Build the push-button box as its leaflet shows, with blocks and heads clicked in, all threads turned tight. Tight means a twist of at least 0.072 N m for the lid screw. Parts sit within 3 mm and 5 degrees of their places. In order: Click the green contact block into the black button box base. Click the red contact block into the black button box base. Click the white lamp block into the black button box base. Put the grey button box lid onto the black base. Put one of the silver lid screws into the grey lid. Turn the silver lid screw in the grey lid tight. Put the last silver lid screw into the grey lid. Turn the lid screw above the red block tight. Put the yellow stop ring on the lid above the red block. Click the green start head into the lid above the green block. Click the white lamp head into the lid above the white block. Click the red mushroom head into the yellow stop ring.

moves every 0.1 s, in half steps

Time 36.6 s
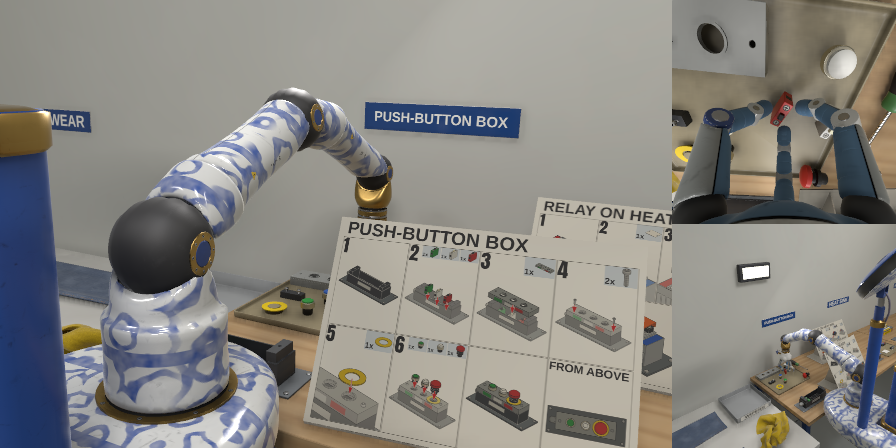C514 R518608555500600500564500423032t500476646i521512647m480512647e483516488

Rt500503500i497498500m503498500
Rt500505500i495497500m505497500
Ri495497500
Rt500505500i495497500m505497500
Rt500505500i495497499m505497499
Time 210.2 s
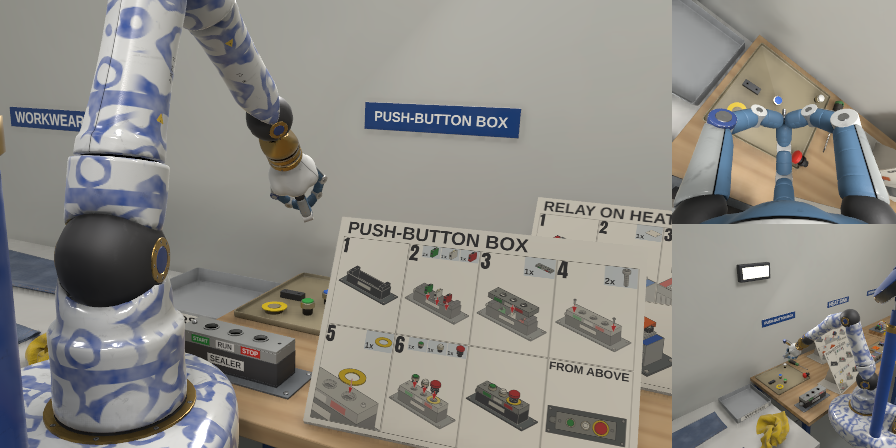C514 R487561535521572566595502468003t500490633i508505633m493504633e449468436

B458498481
B470498486
hold
hold
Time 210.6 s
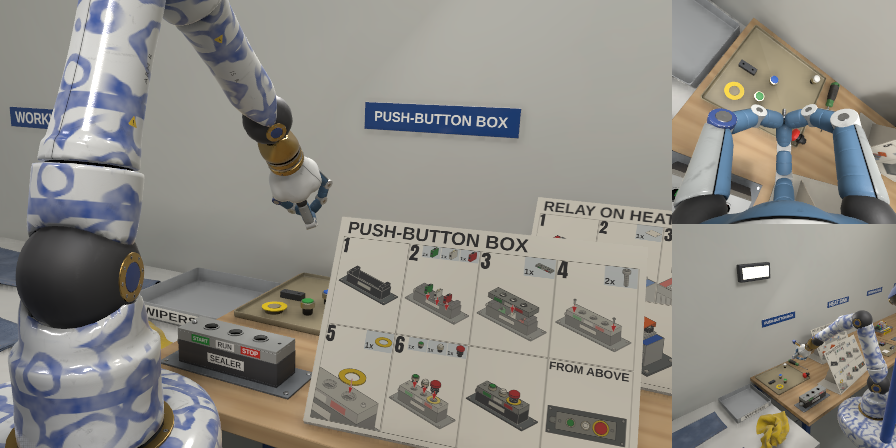C514 R489561523523572565593502465003t500490633i508505633m493504633e447468423

hold
hold
hold
hold
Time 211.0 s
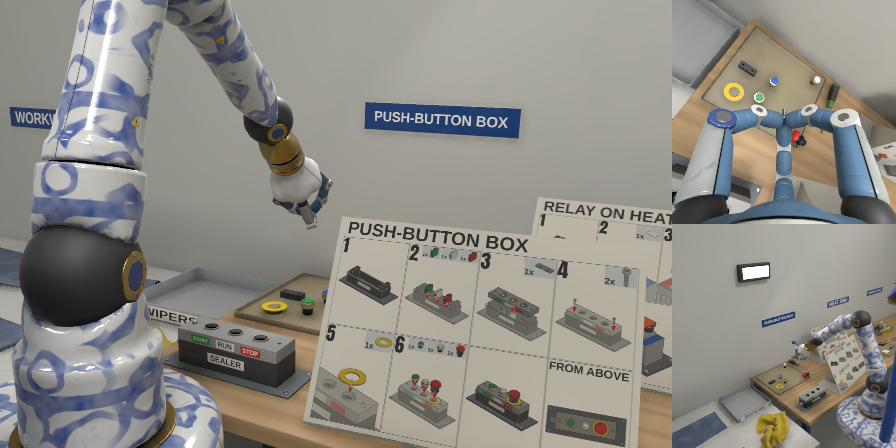C514 R489561524523572565594502465003t500490633i508505633m493504633e447468423

R500502498
R496508482493504505500
R493516465485508510500
R487522449479512513500
